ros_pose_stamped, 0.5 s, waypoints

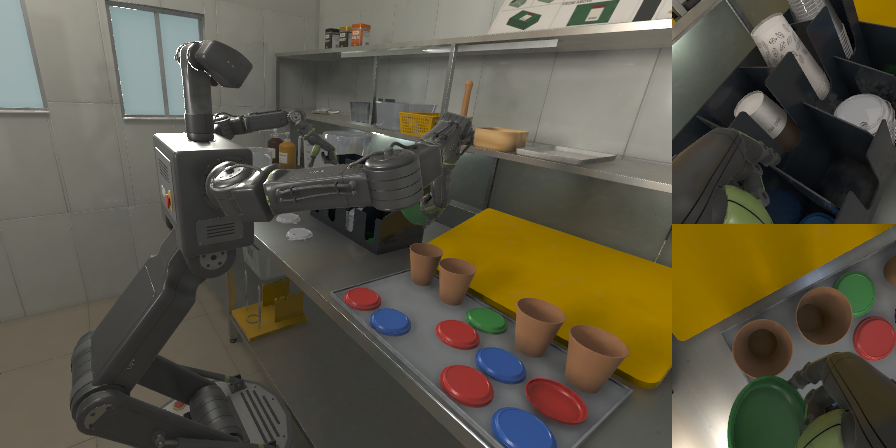R 478 -295 233, -26 69 -68, 30 -61 -73, 64, tips 16 -6 124, 15 101 125, 6 44 66, -10 41 59, -22 41 54. L 540 246 213, -1 -11 -99, -83 55 -5, 70, tips 15 12 123, 15 -103 125, 6 -44 74, -10 -40 66, -22 -39 59. Base. Camera -198 -904 512, 54 76 -36, 83 -55 6
right_pose: {position: {x: 0.4778, y: -0.2950, z: 0.2335}, orientation: {x: -0.895, y: -0.194, z: 0.059, w: 0.397}}
right_gripper: {position: 0.0636}
right_thumb: {thumb_x: 0.0159, thumb_y: -0.0062, thumb_z: 0.1240}
right_index: {index_x: 0.0153, index_y: 0.1005, index_z: 0.1249}
right_middle: {middle_x: 0.0062, middle_y: 0.0443, middle_z: 0.0664}
right_ring: {ring_x: -0.0103, ring_y: 0.0411, ring_z: 0.0593}
right_little: {little_x: -0.0219, little_y: 0.0410, little_z: 0.0537}
left_pose: {position: {x: 0.5403, y: 0.2463, z: 0.2130}, orientation: {x: 0.473, y: -0.879, z: 0.047, w: 0.030}}
left_gripper: {position: 0.0704}
left_thumb: {thumb_x: 0.0155, thumb_y: 0.0120, thumb_z: 0.1229}
left_index: {index_x: 0.0149, index_y: -0.1032, index_z: 0.1245}
left_middle: {middle_x: 0.0060, middle_y: -0.0435, middle_z: 0.0742}
left_ring: {ring_x: -0.0101, ring_y: -0.0402, ring_z: 0.0659}
left_little: {little_x: -0.0218, little_y: -0.0392, little_z: 0.0591}
base: {forward: 0.0000, left: 0.0000, turn_left: 0.000}

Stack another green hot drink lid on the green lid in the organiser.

right_pose: {position: {x: 0.4747, y: -0.1706, z: 0.2526}, orientation: {x: -0.811, y: -0.144, z: 0.044, w: 0.565}}
right_gripper: {position: 0.0486}
right_thumb: {thumb_x: 0.0149, thumb_y: 0.0018, thumb_z: 0.1260}
right_index: {index_x: 0.0153, index_y: 0.0936, index_z: 0.1264}
right_middle: {middle_x: 0.0062, middle_y: 0.0444, middle_z: 0.0664}
right_ring: {ring_x: -0.0105, ring_y: 0.0413, ring_z: 0.0592}
right_little: {little_x: -0.0215, little_y: 0.0409, little_z: 0.0535}
left_pose: {position: {x: 0.5111, y: 0.2119, z: 0.2304}, orientation: {x: 0.537, y: -0.813, z: 0.147, w: 0.171}}
left_gripper: {position: 0.0705}
left_thumb: {thumb_x: 0.0156, thumb_y: 0.0119, thumb_z: 0.1229}
left_index: {index_x: 0.0150, index_y: -0.1057, index_z: 0.1233}
left_middle: {middle_x: 0.0060, middle_y: -0.0435, middle_z: 0.0743}
left_ring: {ring_x: -0.0102, ring_y: -0.0402, ring_z: 0.0654}
left_little: {little_x: -0.0216, little_y: -0.0391, little_z: 0.0592}
base: {forward: 0.0001, left: 0.0000, turn_left: 0.000}
